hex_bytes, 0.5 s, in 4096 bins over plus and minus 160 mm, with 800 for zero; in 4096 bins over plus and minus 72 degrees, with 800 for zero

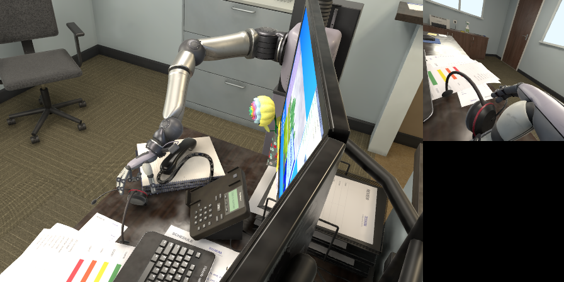R -167 731 711, 4 81 -59, -98 -8 -19, 76, tips 13 -5 104, 20 83 105, 5 84 105, -8 34 56. Camera 795, 4 61 79, 100 -6 0

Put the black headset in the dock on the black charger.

7F480087D7FF7F47FD4D28018698027FF7AB8017FF798800800800800
